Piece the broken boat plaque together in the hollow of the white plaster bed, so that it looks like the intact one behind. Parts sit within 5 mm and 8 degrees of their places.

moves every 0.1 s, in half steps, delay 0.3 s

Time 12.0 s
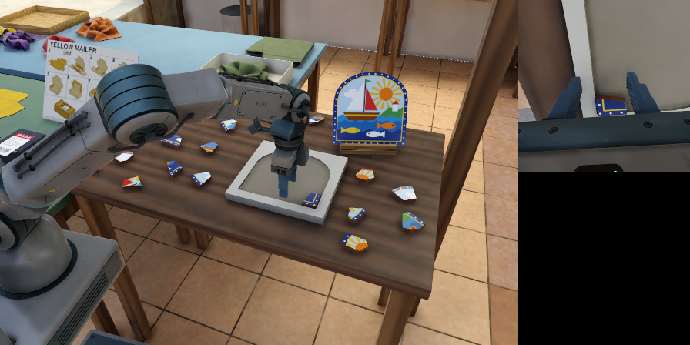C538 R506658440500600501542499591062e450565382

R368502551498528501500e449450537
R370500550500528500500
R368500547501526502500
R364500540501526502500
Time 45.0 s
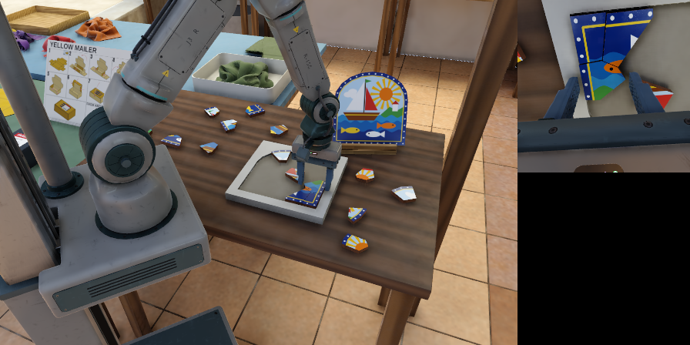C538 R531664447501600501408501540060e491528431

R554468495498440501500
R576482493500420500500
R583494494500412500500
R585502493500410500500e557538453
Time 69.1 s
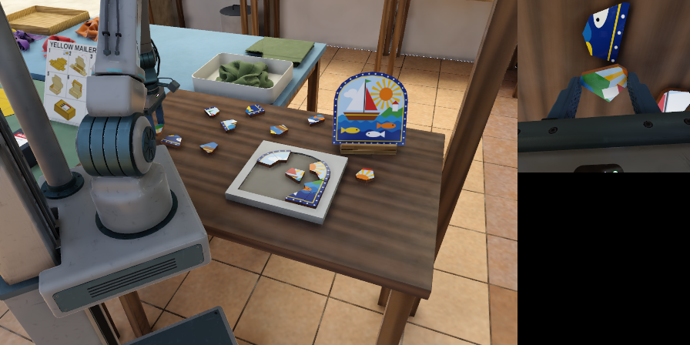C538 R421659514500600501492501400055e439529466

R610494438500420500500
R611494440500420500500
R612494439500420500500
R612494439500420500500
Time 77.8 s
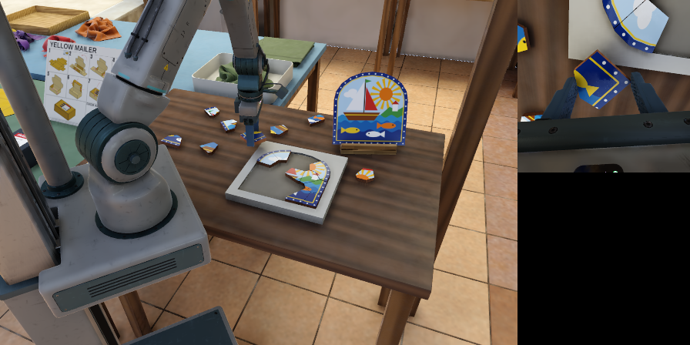C538 R491657490500600501476501403065e477525444

R496502395498572501500e486480466
R496512409500562500500e497490477
R497520431500546500500e506500494
R499528457498528501500e515510508
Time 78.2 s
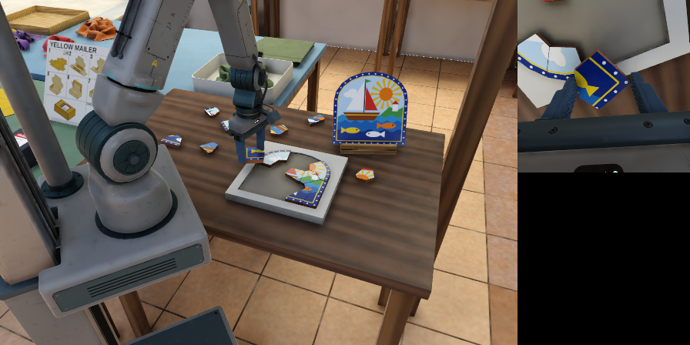C538 R490656467500600501429501430065e472517435

R498524480497514499500e515514515
R499512494e507508510
Re502500504
hold
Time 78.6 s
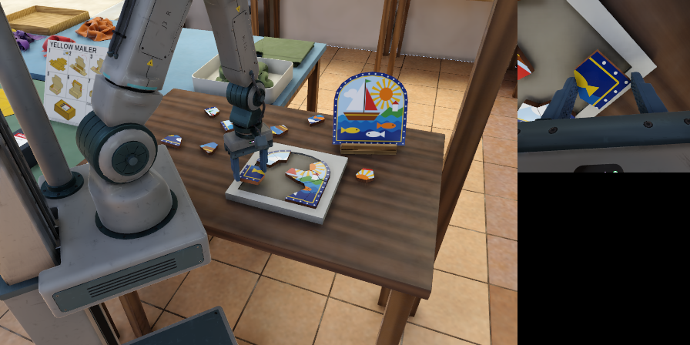C538 R490660452500600501409500459065e474518433

hold
R500502500
R499502498503498501500
R499508498
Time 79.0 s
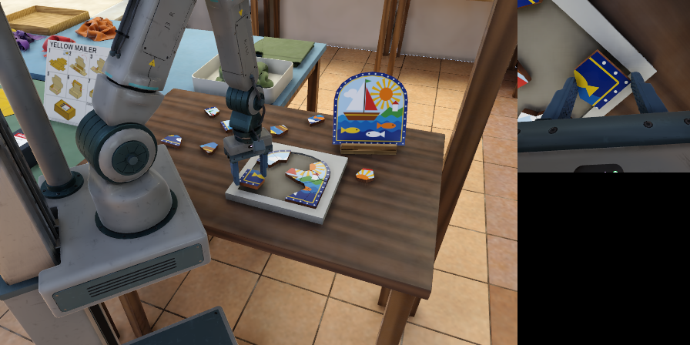C538 R490661452501600500408501460065e474518434

R499514498
R500518500
R500514500
R497508499
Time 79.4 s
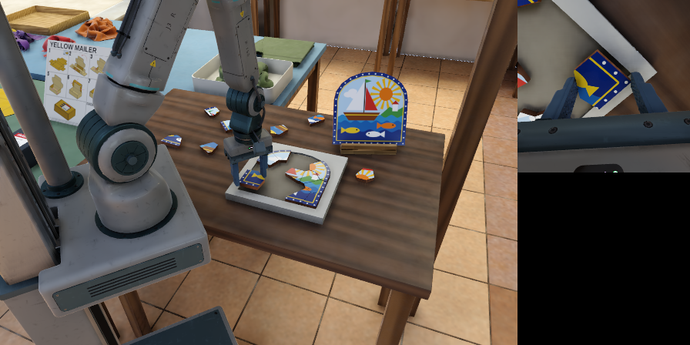C538 R490662451500600501409501459065e476519434

R496502497
hold
R499500498500500500510
R500500500500500500507
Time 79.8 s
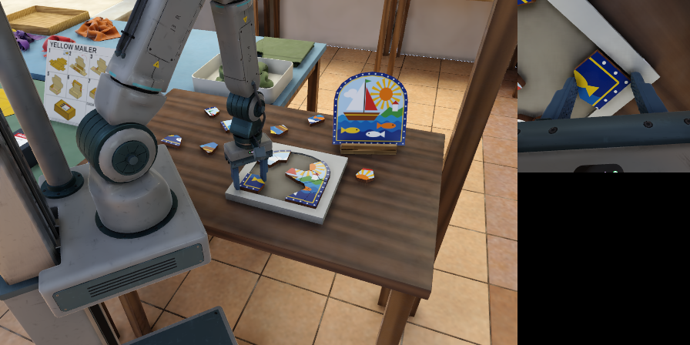C538 R489665451500600501409501459065e477521436

hold
hold
hold
hold
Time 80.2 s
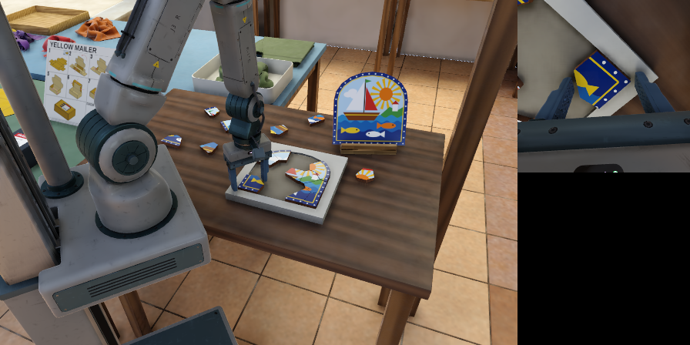C538 R489665451500600501409501459072e477521436

R501484502
R505470509500500500497
R525464541500504500500
R543474579500508500500
R556488608500510500500
R559498616500510500500
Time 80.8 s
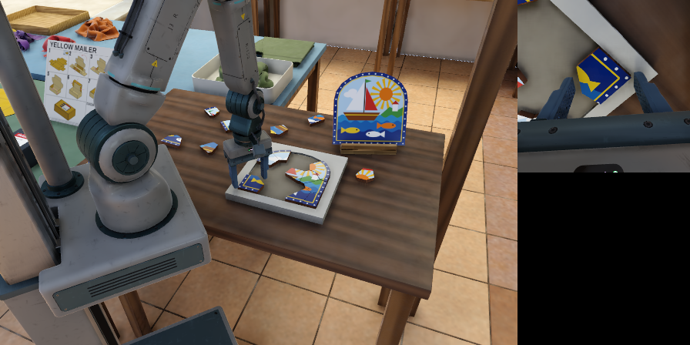C538 R489662452500600501409501459069e475518434

R556504620500512500500
R554504621500512500500
R551504623500512500500
R549502624500512500500
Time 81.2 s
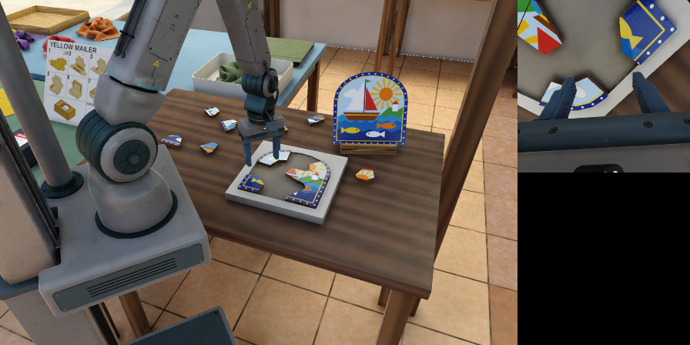C538 R501658474500600501406500466069e476523442

R551502623502512499500
R555500623501512497500
R561500617501512497500
R570500612500512500500
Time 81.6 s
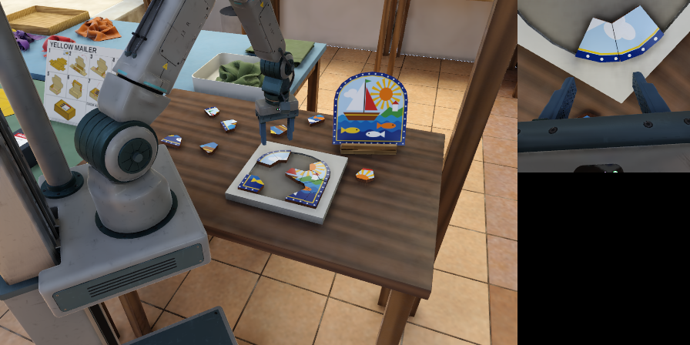C538 R510659496499600501404500473069e478531452

R585502602500512500500
R593504591502512499500e543608538
R590512574502512499500
R580520555502510499500
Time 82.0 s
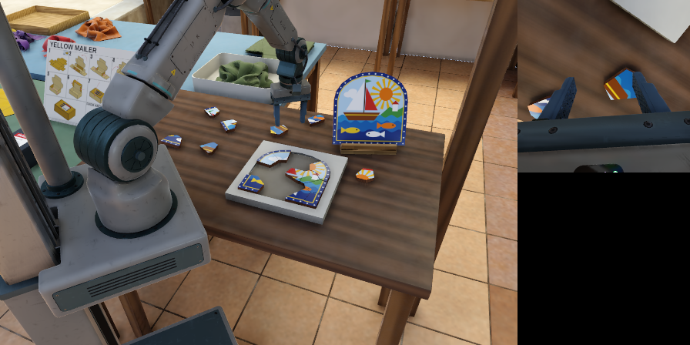C538 R523659522499600500402499482069e483551466

R557528533502506499500
R532530517
R515520506
hold
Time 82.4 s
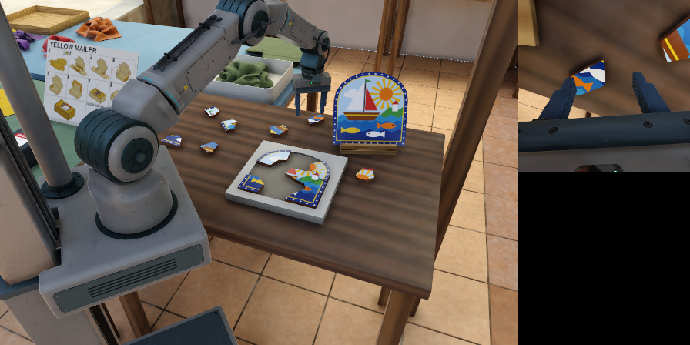C538 R539661535499600500401499489069e490569471

hold
hold
hold
R500508500500502500500
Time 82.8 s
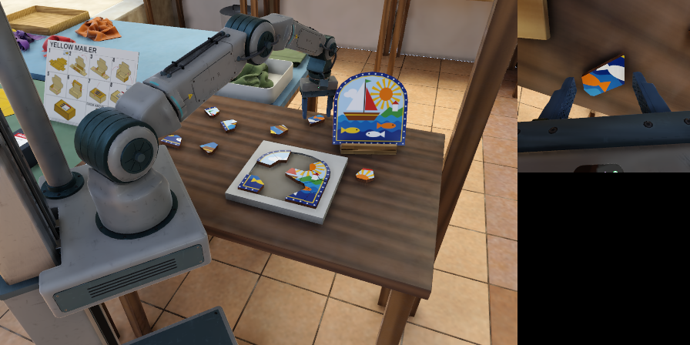C538 R543665537499600501401499490069e492577472

R500516500
R500518500
R500512500500500500474
hold
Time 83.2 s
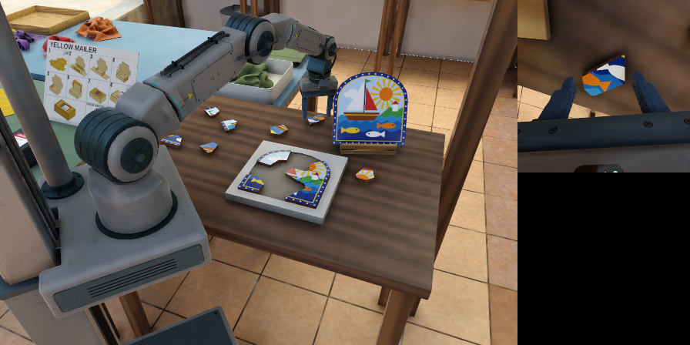C538 R543666537499600501400500490069e492577472

hold
hold
R499496498
R488478495
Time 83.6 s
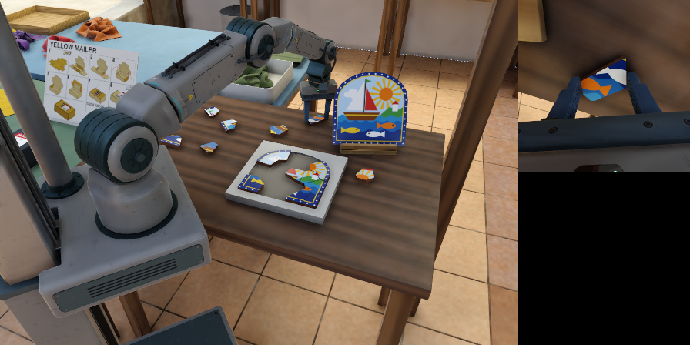C538 R543668537499600501400500491053e492579472

R474456487
R445448466
R421456443
R415472414
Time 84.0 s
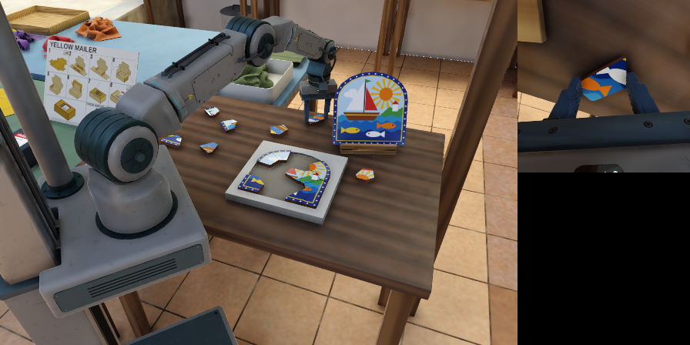C538 R542667537499600501400499491053e491577472

R426484390
R447492369
R468494361498498501500e494416430
R483496356e503430426
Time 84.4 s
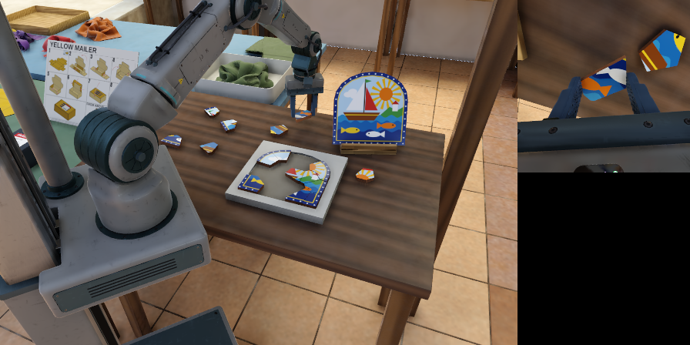C538 R529659527500600501400500491053e484553467

R491496357e506442426
R492496356
R493494358
R491492357
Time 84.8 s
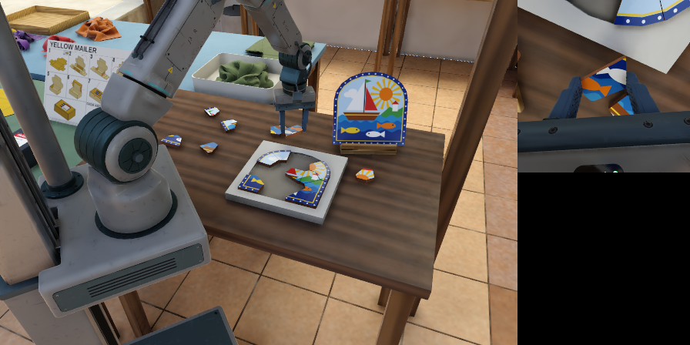C538 R521657500500600501400501490053e482535453

R490492360
R488498372
R486508390500500500500
R488518420
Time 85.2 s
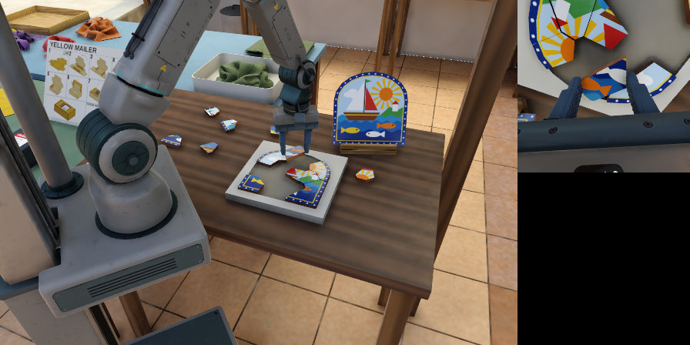C538 R520656467500600501400500490053e482523435

R492526452
R496522480
hold
hold
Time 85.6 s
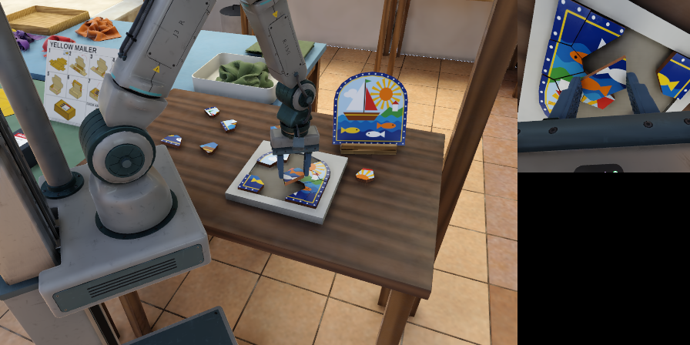C538 R517658447501600501400501490053e484522427

hold
hold
R502504499
R501506497
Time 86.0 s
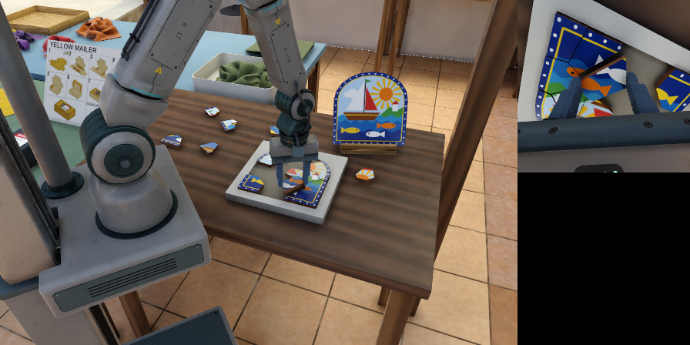C538 R517661446501600501400501490053e485522427

R499510498
R499512498
R499512498
R502510499
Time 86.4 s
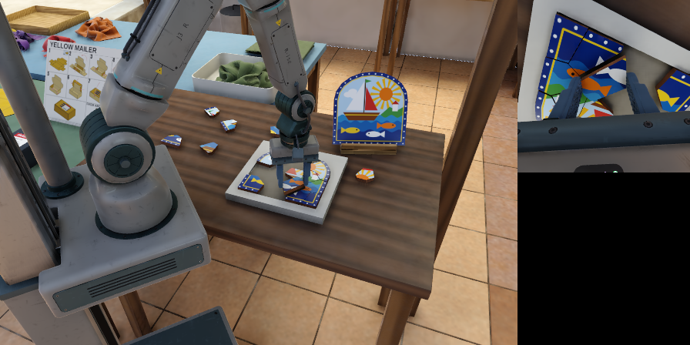C538 R517662445501600501400501490053e486523427

R504506500
R507502501
hold
R502500499498502501510
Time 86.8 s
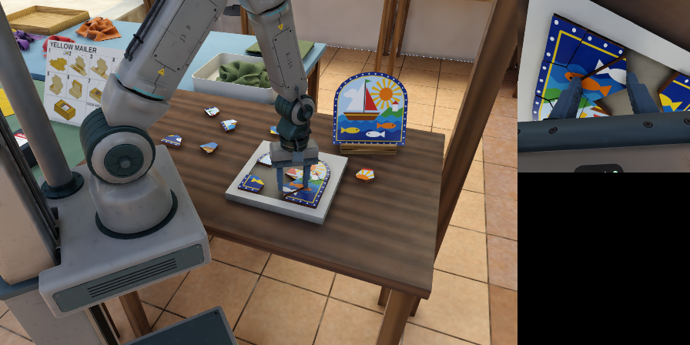C538 R517664445500600501400501490053e488524428

R500500500498502501508
R500500500500500500500
hold
hold
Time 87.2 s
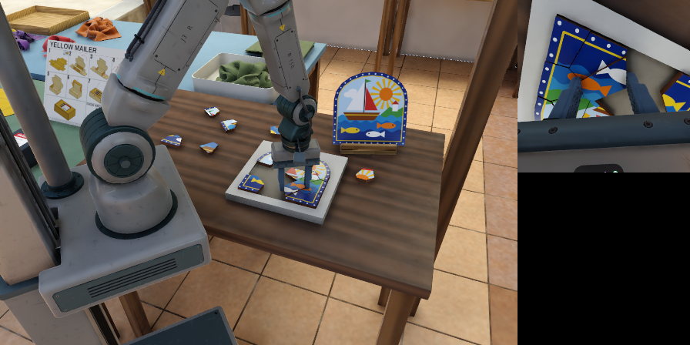C538 R518664445500600500400500491061e488525428

hold
R499482503500498500500
R496466509500490500506e478478485
R481460536500460500500e472476490
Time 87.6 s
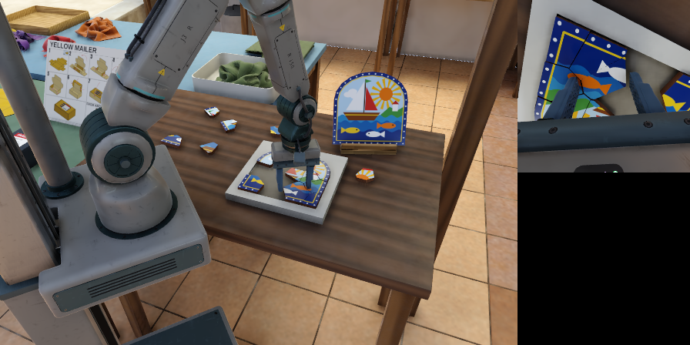C538 R518664445500600500400500491061e488525428

R465468565500428500500
R457480585500410500500
R456492590500404500500
R455500588500402500500
